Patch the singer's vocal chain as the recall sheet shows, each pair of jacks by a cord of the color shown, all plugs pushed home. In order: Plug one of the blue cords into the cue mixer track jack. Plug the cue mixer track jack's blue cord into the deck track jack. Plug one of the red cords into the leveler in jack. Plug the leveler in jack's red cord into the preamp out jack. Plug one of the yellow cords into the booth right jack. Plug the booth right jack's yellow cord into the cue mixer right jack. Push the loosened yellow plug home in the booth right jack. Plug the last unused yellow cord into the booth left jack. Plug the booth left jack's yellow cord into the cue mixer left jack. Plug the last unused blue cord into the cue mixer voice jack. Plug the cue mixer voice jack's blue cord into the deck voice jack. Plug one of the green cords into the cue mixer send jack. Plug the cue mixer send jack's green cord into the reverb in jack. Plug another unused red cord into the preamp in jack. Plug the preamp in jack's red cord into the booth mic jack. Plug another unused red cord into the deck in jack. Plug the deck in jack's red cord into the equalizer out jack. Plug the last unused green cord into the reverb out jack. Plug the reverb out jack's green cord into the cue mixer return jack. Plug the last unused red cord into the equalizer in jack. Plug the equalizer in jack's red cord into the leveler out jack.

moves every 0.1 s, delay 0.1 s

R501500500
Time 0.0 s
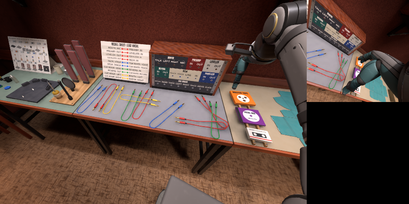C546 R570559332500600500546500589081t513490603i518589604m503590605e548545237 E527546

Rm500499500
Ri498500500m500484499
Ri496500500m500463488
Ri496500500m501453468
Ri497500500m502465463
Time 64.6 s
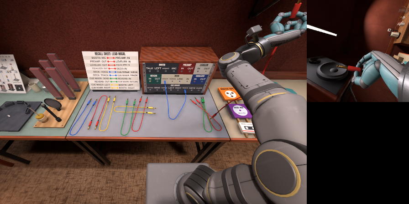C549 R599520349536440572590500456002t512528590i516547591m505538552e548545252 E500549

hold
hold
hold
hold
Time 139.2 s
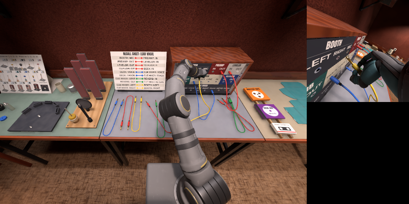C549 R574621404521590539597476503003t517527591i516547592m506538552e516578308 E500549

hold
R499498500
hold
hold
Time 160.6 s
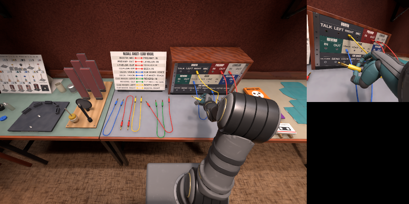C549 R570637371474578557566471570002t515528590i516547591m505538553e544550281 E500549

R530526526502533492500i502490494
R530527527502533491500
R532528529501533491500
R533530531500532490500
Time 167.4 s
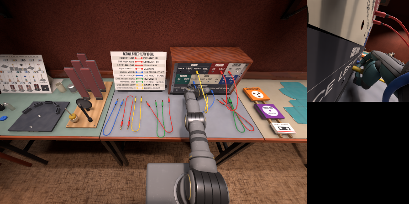C549 R602664417543574552588452495000t509529590i516544590m505538550e546618320 E500549

hold
R498499499
hold
hold
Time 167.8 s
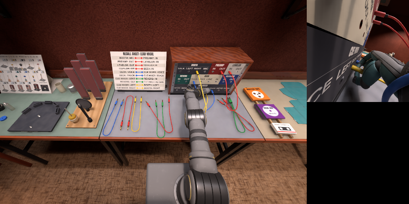C549 R602664416543574552588452496000t510528591i516544591m505538551e545613320 E500549

Rt507521486
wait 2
Rt503512494i502490494m500500501
Rt499500500i500499500m500500501
Rt500499500i500501500m500500501
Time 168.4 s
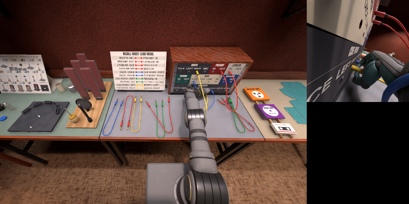C549 R602664416543574552588452496001t511528591i516544591m505538551e545613320 E500549

Rt501499499i500501499m500500499
Rt501498499i500501499m500500499
Ri500502499m500499500
Rt502492501i499510500m500499504
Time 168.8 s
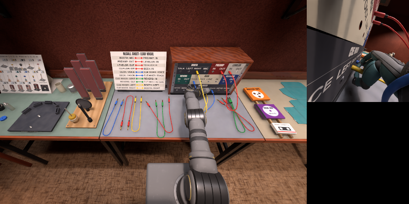C549 R602664416543574552588452496005t510526591i516547591m505538551e545613320 E500549

Rt503494500i499512500m500499507
Rt503498500i499508500
Rm500498507
Rm500500509
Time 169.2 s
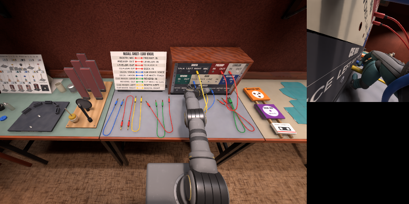C549 R602664416543574552588452496016t513520591i515558591m505537556e545613320 E500549

Ri500499501m500501509
Rm499502508
Rm499502507
R502501499m499502508
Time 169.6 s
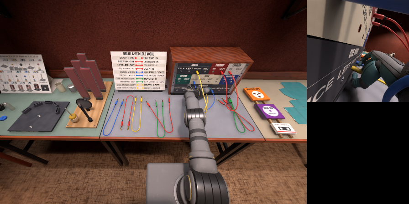C549 R601663416543574552588452496014t514521591i514558592m506536560e545612320 E500549

R501499498
R499495494
R497489490m500503506
R493483480
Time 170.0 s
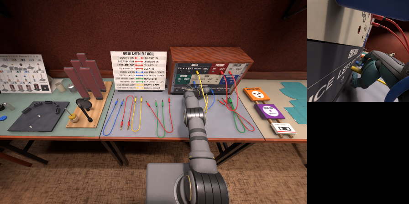C549 R601663415543574552587452496013t514521591i514557592m505536565e544610320 E500549

R489476468m500500498
R489472455m500499495
R492469446e473433479
R496464442
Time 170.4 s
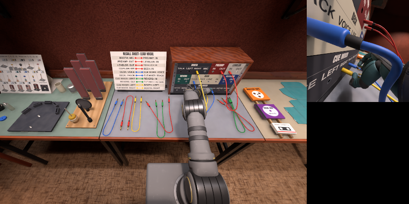C549 R598657407543574552588452496014t514521591i514557592m505537565e538593318 E500549

R498459443
R500454446
R500450449
R500448451
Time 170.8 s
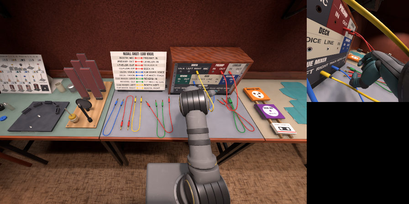C549 R596644389543574552588452496014t514521591i514557592m505537563e531573308 E500549

R500447452
R500447452
R501448452
R502451454
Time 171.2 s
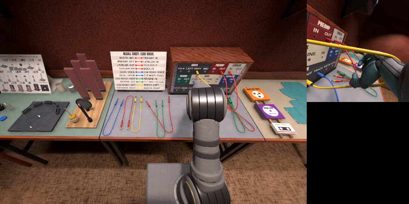C549 R596627374543574552588452496014t514521591i514557592m505537563e532556292 E500549

R504453453
R500496493501500500500t499501499
R499499494502499501500
hold
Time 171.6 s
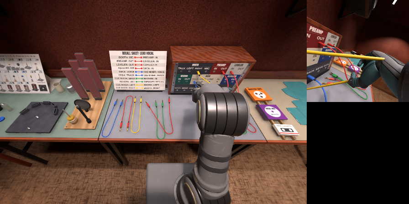C550 R595620364548575545586449494015t517520591i514557592m505537563e532551278 E500549

Rt497502499
R502492493
Rt496502499
R501492492
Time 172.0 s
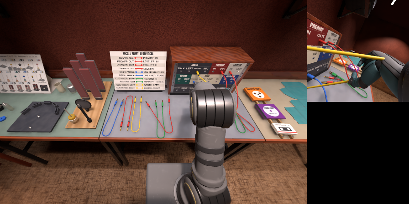C549 R595623368548575545586449494014t516521590i514557592m505537563e531553286 E500549

R501492493
hold
R502493494t497502500
R502493495
R502494495t497502500
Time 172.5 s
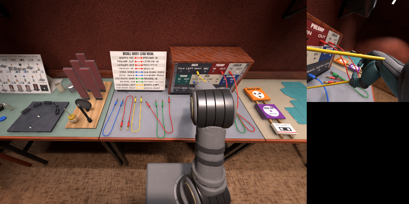C549 R595623368547575546586450494013t514522590i514557592m505537563e531553286 E500549

R501494496
R501495496
R500495497t498501499
R500496497
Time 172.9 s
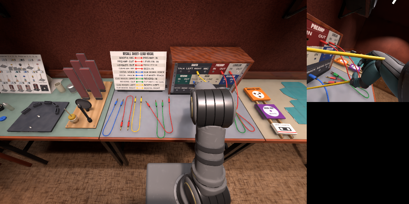C549 R595623369547575546586450494013t513522591i514557592m505537563e532554287 E500549

R500497498
R500500500t499500499
R499505503
R498510507
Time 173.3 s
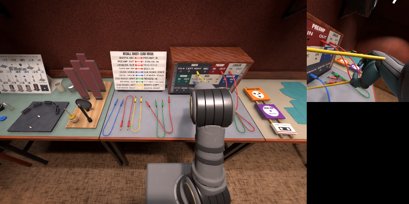C549 R595623370546575547587450495013t513522590i514557592m505537563e532554288 E500549

R497515512t500500501
R497519516t502499501
R497522518
R496523519
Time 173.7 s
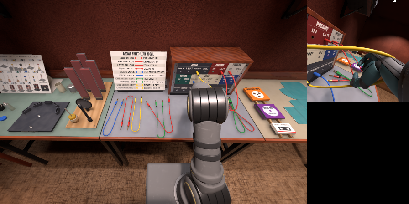C549 R594628374545575548587451495013t513522590i514557592m505537563e531557293 E500549

R496523519
R496522518
R497520516
R497517513
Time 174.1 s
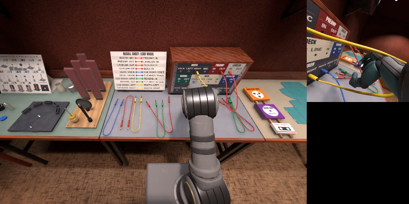C549 R593635380545575549587451495013t514522590i514557592m505537563e530563300 E500549

R498513510
R499509507
R500505505
hold
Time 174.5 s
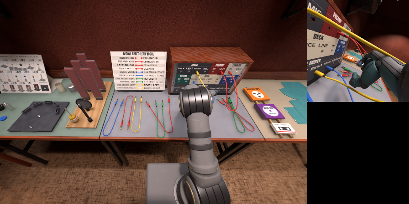C549 R592640384545575549587451496013t514522591i514557592m505537563e529567304 E500549

R500501501
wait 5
R500500501
hold
hold
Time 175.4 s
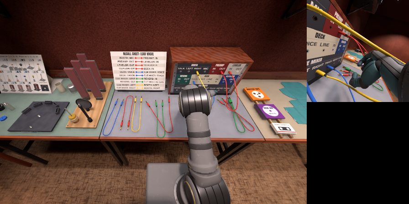C549 R592641384545575549587451496013t514522591i514557592m505537563e529568305 E500549

hold
R500500500
R498501500
R494503500
R488506500
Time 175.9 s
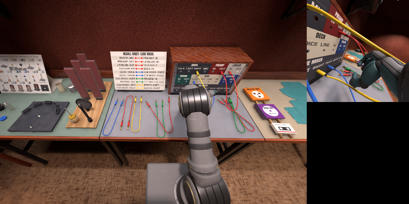C549 R592641385545575549587451496013t514522591i514557592m505537563e529568305 E500549

R482509499
R475510499
R470511498
R466510498
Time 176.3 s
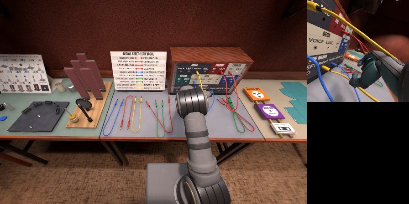C549 R585644384544575549587451496013t514522591i514557592m505537563e527569305 E500549

R464508498
R463506498
R463503498
R463502497
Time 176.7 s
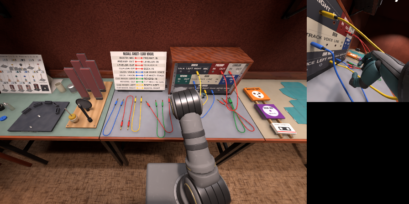C549 R574646384545575549587451496013t514522591i514557592m505537563e523570305 E500549

R463501497
R463500497
R463500498
R463500498
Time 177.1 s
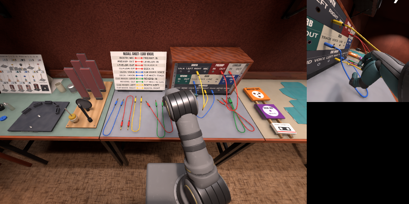C549 R561647383545575549587451496013t514522591i514557592m505537563e519570304 E500549

R464500498
R468500498
R474500499
R481500499
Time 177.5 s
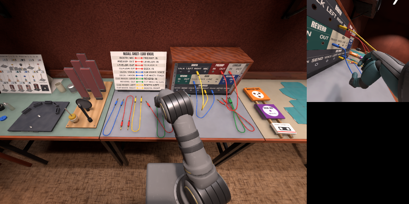C549 R550647382545575549587451495013t514522591i514557592m505537563e516571303 E500549

R487500499
R492500500
R496500500
hold
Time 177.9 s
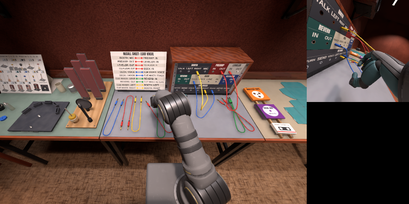C549 R545647382545575549587451496013t514522591i514557592m505537563e514572303 E500549

hold
hold
hold
R505494500500500501500t500503500i500497500
R510488501501500502500t500505500i500494500
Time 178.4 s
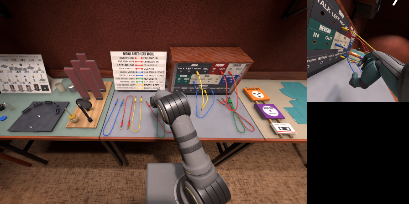C549 R545647382544575549587451496013t514522591i514557592m505537563e514572303 E500549

R518477501501499505500
R526467502502499508500i501494500
R533457504503498513500i501495500
R538450506504498516500t500501500
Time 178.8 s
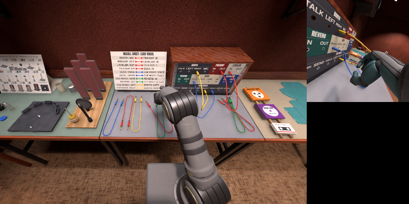C549 R550640382540577550590456496005t514526591i515551592m505537563e517567300 E500549

R540447510504497519500t500502500i500498499
R541447514505497520500t501503500
R541449521505497520500t500499500
R538453528505497520500t501502498i501496498m500500499
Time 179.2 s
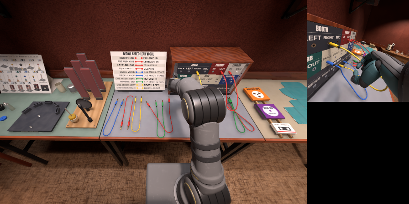C549 R562623386522581555597476497002t515529591i515548592m505537563e528556291 E500549

R532466540504497518500t500502500i500500501
R525480548503497515500t500503499i500498499
R515495547502498511500t501506498i501495498m500500498
R508504539t500501500i500501500m500500501
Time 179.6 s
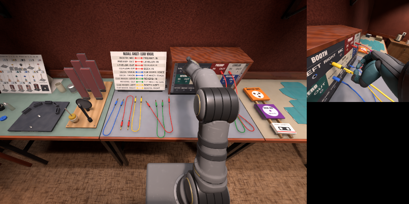C549 R572613399504581558600496499000t515531590i516546591m505537562e536556292 E500549

R502508527501499503500m500500501
R500507518
R500505511
R501503506t500499501
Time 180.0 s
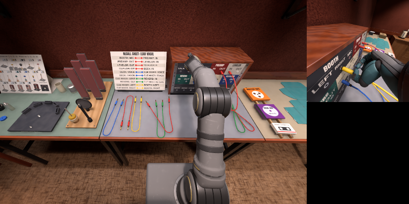C549 R573615408500581559600500500000t515531590i516547591m505537562e539563301 E500549

R501501503
hold
R500500501
hold
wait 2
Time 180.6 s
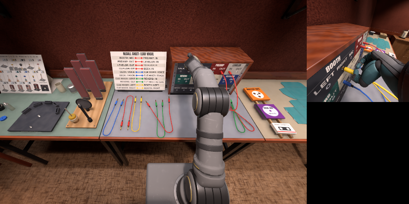C549 R573615409500581559600500500000t515531591i516548591m505537562e539565302 E500549

Rt500497500i499503500
Rt499491501i498509500
Rt499491500i498509500
Ri499507500
hold
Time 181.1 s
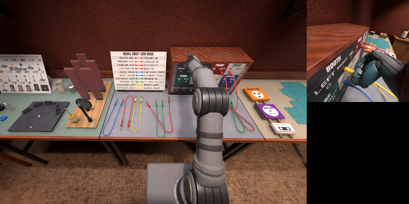C549 R573615409500581559600500500010t514524591i515555591m505537562e539565302 E500549

Ri500501500
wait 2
R501501501
R501502502e496503502
R501504504
R501506506
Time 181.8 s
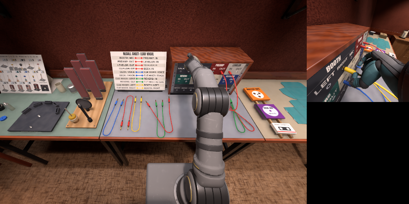C549 R573615409500581559600500500014t514521591i514558591m505537562e539565303 E500549

R501509507
R501511508
R500509507
R500508505
